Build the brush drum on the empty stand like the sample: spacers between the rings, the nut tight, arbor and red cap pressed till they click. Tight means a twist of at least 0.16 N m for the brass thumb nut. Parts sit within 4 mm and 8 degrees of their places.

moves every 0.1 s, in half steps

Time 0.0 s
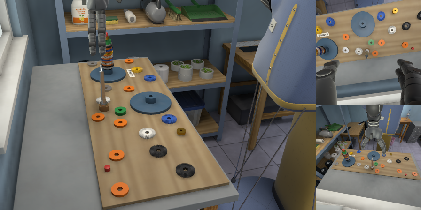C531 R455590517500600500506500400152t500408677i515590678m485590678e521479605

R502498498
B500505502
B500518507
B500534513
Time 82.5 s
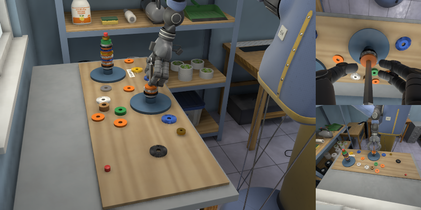C531 R500634532471595492528500404054t500462663i515538665m485538666e522499633

R502402498507500480500t500495507e543444514
R500390498508500472500e542442508
R498386500508500468500t500499501e538444500
R497394514510498469500t500500499e536454504
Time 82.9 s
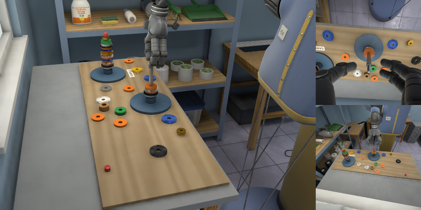C531 R500612533490599497529500404060t500458668i515540669m485541669e531486634

R498410534509494473500t500500499e537468516
R500444568507490484500e541490548
R501480596504486492500e546510574
R502506610502482498500e549526587
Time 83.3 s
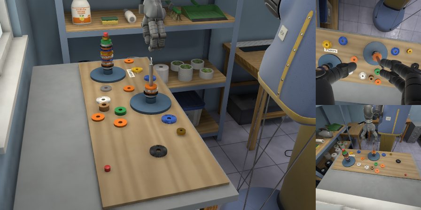C531 R499603548500600500536500407060t500458667i515540669m485541669e540483643

R502518610502482500500e547534586
R502532602502482500500e538540580
R501548594502482500500e532548572
R501566584502480500500e521554563
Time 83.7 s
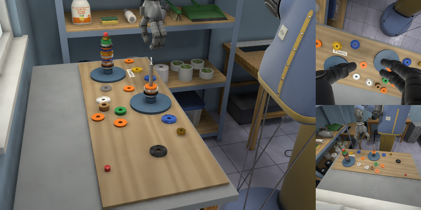C531 R499611570500600499549500413060t500458667i515540669m485541669e548491660

R502578574502480500500e513560553
R501588562502482500500e504560544
R501594554502484502500e500562538
R501596548502484502500e496564534
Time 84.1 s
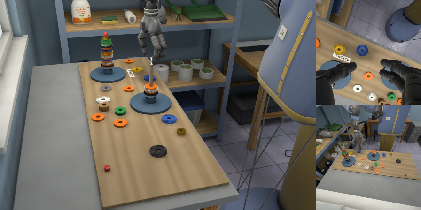C531 R498630583500600500560500420060t500458667i515540669m485541669e549503669

R502594544500484502500e498560530
R502594538500486502500e495554524
R502588528500490502500e491552519
R501570514e487560517
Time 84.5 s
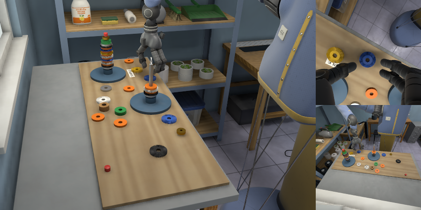C531 R498650590500600500567500426060t500458667i515540669m485541669e547513674

R500548504e489564517
R502526500e497554518
R504508498e501538514
hold
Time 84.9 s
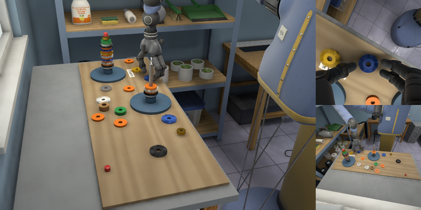C531 R498656591500600500567500426060t500458667i515540669m485541669e546523676

R502496498
hold
hold
R502512500t500504495i500495492m500494492e498526506
R502524500t500505493e497548512
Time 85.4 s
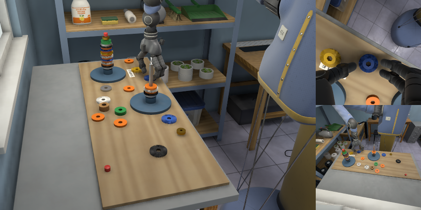C531 R498656591500600500567500426057t500459666i515539667m485539667e546525677

R502526502i500496493m500495493e499544512
R500514500i500496497m500496497
Rt500501498i500495499m500496499
R504498496i500499500m500501500
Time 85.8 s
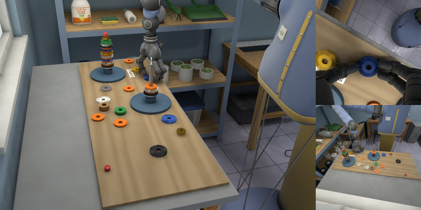C531 R498660591500600500567500426047t500463660i515533660m485533660e545530678

Rt500501502i500499499m500499499
Rt500501504i500498499m500498499
Rt500502503i500496499m500496499
Rt500503500
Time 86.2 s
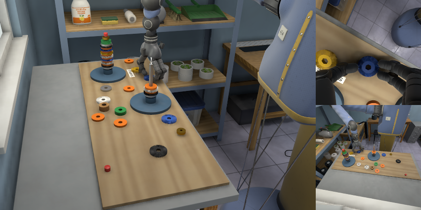C531 R498660591500600500567500426047t500463662i515533660m485533660e545530678

R502500500
R502494500
R502482498t500503499m500496499
R502464496
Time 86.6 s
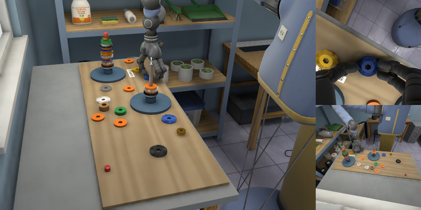C531 R498659591500600500567500426046t500463662i515532660m485532660e546530678

R503446490500502500500t500504498i500496499m500496499
R503422478500508500500t500505497m500495499
R504406464500512500500e501452484
R502394456502514500500t500507497i500495499e497442478
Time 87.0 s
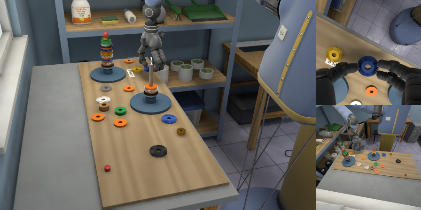C531 R498645587499600500563500422046t500463661i515532660m485532660e547523677

R501392452502514500500e495442474
R503394452500516498500t500508497i500494498m500494498e499444474
R503398450500516498500
R503402442500516498500t500509496i500493498m500493498
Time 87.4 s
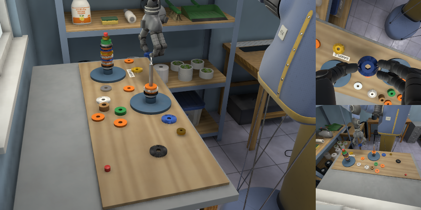C531 R499623577499600500554500416046t500463661i515532661m485532660e546510671

R502408428500516498500e487428447
R503424414500518498500t500510495i500492497m500492497e482414429
R505438404500518500500e474426423
R504456396500518500500e460454422
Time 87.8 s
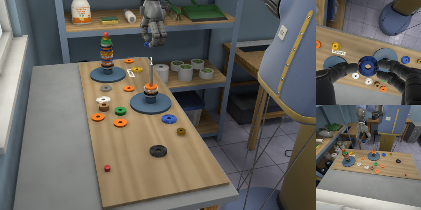C531 R499607560500600501543501410046t500463660i515532661m485532661e542494657

R502472392500516500500e452472420
R502488394498516500500e452482422
R505496400498514500500e454488426
R506506424498510500500e463498446
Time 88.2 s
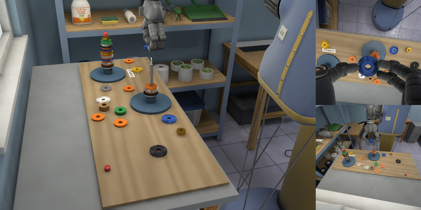C531 R500604539500600501532501405046t500463660i515532661m485532661e533488638

R503512450498506500500
R503510476
hold
R502500500
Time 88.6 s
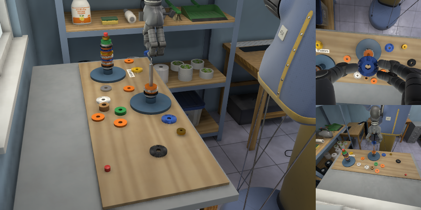C531 R500606532500600500529500404046t500463660i515532661m485532661e529488633

hold
hold
hold
hold
R504516496t500510496
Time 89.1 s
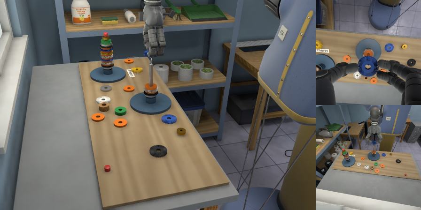C531 R500606532500600500530500404046t500463660i515532661m485532661e529488633

R504532496t500508497i500494498m500493498
R502540496500502498500t500507498m500494498
R502536498t500506498i500495498
R502530498500500500500t500505498i500496498m500495498
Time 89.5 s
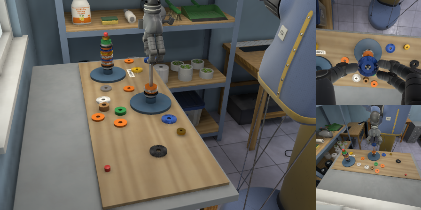C531 R500614532501600500529500404046t500463661i515532661m485532661e525493633

R504526498e492512498
R504532498498500506500i500497499
R504542498497500512500t500504498m500496499
R504552500493500522500
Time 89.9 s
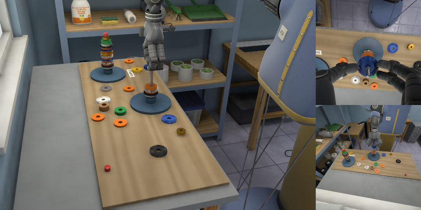C531 R500621532497600499529500404046t500463660i515532661m485532660e523496633

R506552500492500530500
R508550500490500535500e495534522
R506546500492500532500
R506542498493500522500
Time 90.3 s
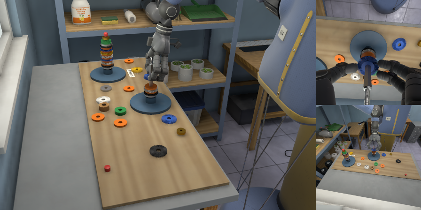C531 R500632532475597493529500404046t500463660i515532661m485532661e522502635

R504540498
R502526498498500504500t500504499
R502512498
hold
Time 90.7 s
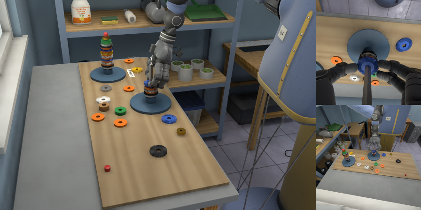C531 R500638532470595491529500404046t500463660i515531660m485532661e519507635

hold
Rt500503499i500498500m500497499
R502496498t500501500i500499500m500499500
R502494498t500499501i500501500m500501500
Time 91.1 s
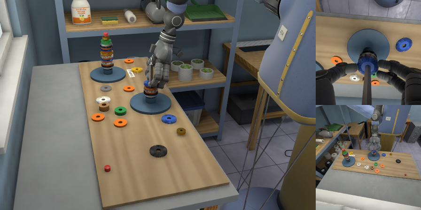C531 R500638532471595491529500404046t500463660i515531660m485531661e519507635

R502490498t500498503i500502500m500503500
R502474498t500497504i500503500
R502454498502500496500t500501500i500504502m500504502e521472511
R502424498505500486500e531452510
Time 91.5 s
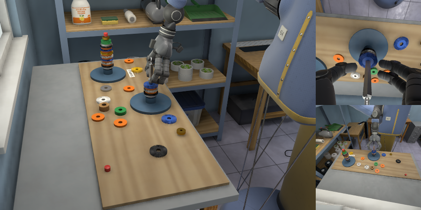C531 R500632532473596492529500404051t500461663i515535662m485535662e521504636

R500402498509500475500e534442506
R498388500510500469500e534442500
R496388502510500467500e532446496
R491406525508502472500e532462508
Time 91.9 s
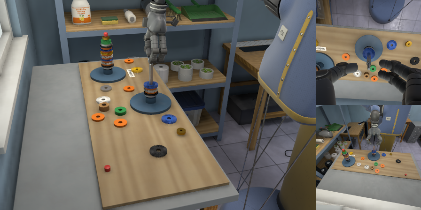C531 R500610533492600498529500404051t500463661i515536662m485536663e529491636

R487434551507502478500e532482528
R480472579503504488500e533506554
R475504597502506494500e534524570
R474528606502506498500e532538576
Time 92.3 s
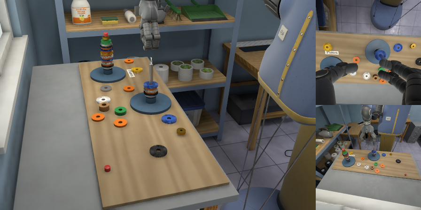C531 R495606550501600499526499403051t500463661i515536662m485536663e536491646

R473534602502506500500e530544572
R473540598502506502500e530546568
R475542597502506502500e532546566
R475544599502506502500e531548562
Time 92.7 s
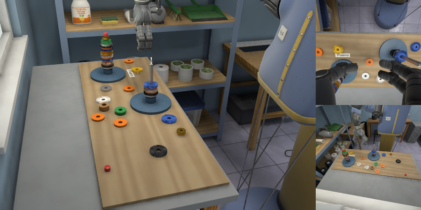C531 R489615571501600499522499402051t500463661i515536662m485536663e542500661

R477542597502506502500e531548558
R475544595502506502500e531546554
R475544597502506500500e531546552
R475544597502506500500e529548549
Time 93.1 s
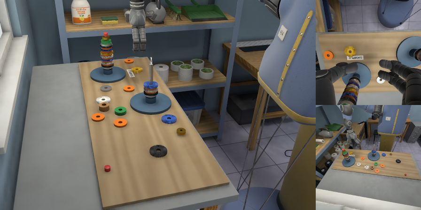C531 R483625592501600500518499402051t500463661i515536662m485536663e549509672

R475544597502506502500e531546546
R475544597502506502500e530542542
R475542595500506502500e530542538
R475544595502506502500e526540533
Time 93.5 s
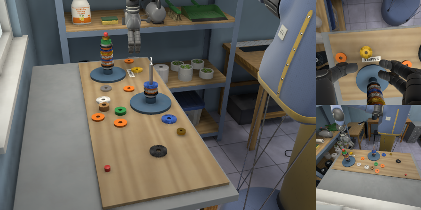C531 R477634613501600499514499401051t500463661i515536662m485536663e555518681

R475544597502506502500e524538529
R473544598502506502500e521536527
R475544595e519538525
R478550583502504502500e513558525
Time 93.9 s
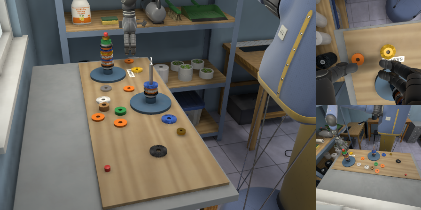C531 R471645633501600499510499401051t500463661i515536662m485536663e560525687

R482556567502504502500e505560520
R490556541
R497544514
R502526500e496530504
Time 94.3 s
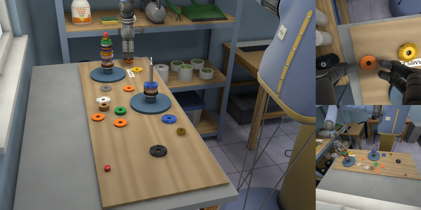C531 R469656641501600500509500400051t500463661i515536662m485536663e560534690

R502508496e498532506
R502500498e500518504
hold
hold
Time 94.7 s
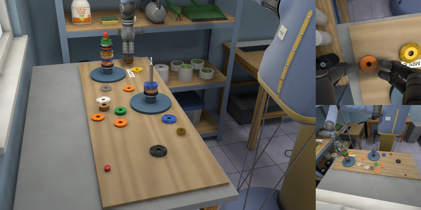C531 R469657641500600500509500400051t500463661i515536662m485536663e560537691

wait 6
R504496498
hold
R502496498
hold
R504502498t500506497i500495497m500495497
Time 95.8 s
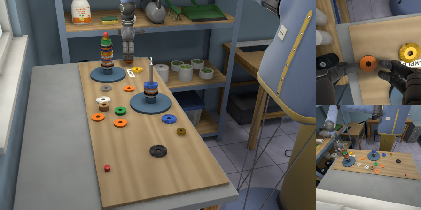C531 R469657641500600500509500400051t500463661i515536662m485536663e560537690

R508514498
R510520499i500496498
R506516500i500495500m500495500
Rt500504500i500495500m500495500
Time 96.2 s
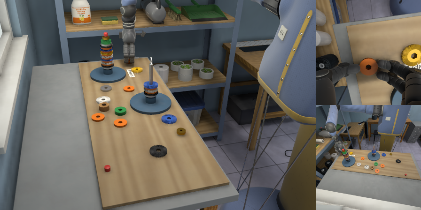C531 R470660641500600500509500400039t500469657i515531660m485531660e560539691

Rt500505501i500495500m500495500
R502502498t500503501i500499500m500500499
Rt500502501i500501500
Rm500501500
R504498498t500502501
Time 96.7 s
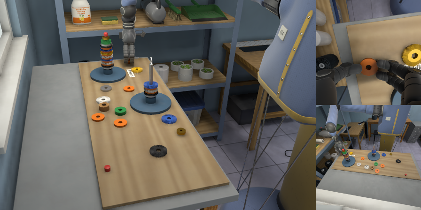C531 R470660641500600501509501400033t500474657i515529660m485530660e560539691

R504490498t500497501i500499499
R504476494t500501500i500496499m500496499
R505458486t500504498i500493498m500493498
R512446461t500508497i500492497m500492497
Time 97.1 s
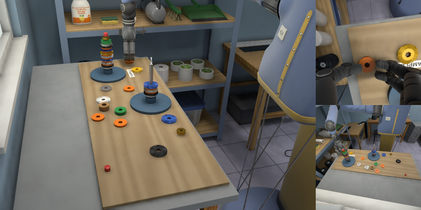C531 R470655639500600500509500400027t500475657i515525659m485525659e561538691

R520444431500496500500t500502502i500496501m500496501e489474489
R525444409i500497502m500497502e479468481
R527442398500494498500t500500502i500497502m500497502e473466475
R527444398500494498500t500503500i500496500m500495500e471470474
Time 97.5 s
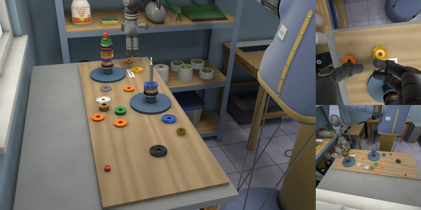C531 R475643621500600501512501401020t500477659i515520660m485521660e558531688

R527446400500494498500t500504500i500495500m500495500e468472472
R527444400498494500500t500504500i500495500m500495500e470468470
R529442400498494500500t500504500i500495500m500495500
R529444400500494498500t500504500i500495500m500495500
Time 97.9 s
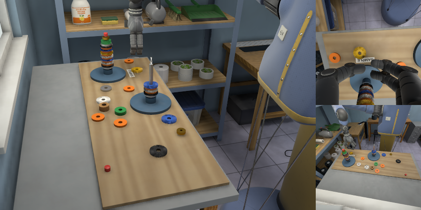C531 R481632600499600500516501401010t500482659i515514660m485515660e552524681

R527444398500494498500t500504500i500495500m500495500e463446452
R527444398498494498500t500504500i500495500m500495500e469428446
R527442400498494498500t500504500i500495500m500495500e471434445
R529444400t500504500i500496500m500495500e469452448
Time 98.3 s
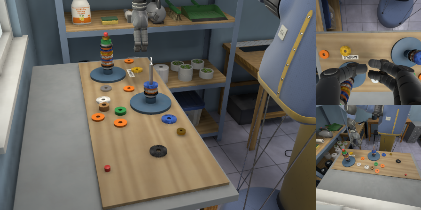C531 R487621580500600501520501402000t500487659i515509660m485509660e545510670

R527446400500496500500t500504500e467460448
R527444398500494500500t500501499m500499499e469454442
R529446398498494498500t500504497i500496498m500496498e478430431
R528450396498494498500t500507496i500494497m500494497e482430427
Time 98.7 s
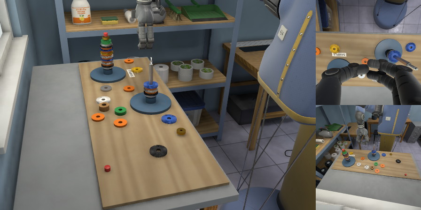C531 R492611559500600501524501403000t500491657i515505659m485505659e539498656

R528454396498494500500t500508495i500493496m500493496e478446429
R528462396498494500500t500505497i500496498m500496498e470468432
R527470400498494498500t500501500i500499500m500499500e468474432
R521486415t500499501i500501501m500501501e469486442
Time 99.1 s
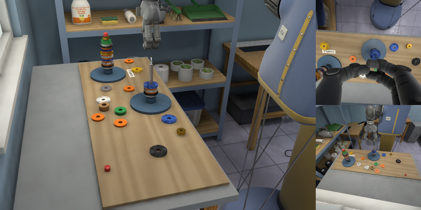C531 R498604538500600501528501404000t500492657i515504659m485504659e533488639

R517502439t500499501m500501501
R510510465498498500500i500501500
R505508488
R504502496
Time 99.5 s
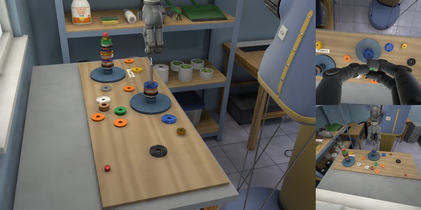C531 R499605532500600500529500404000t500491658i515506660m485505660e530487633

R504500498
hold
hold
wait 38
R501486512
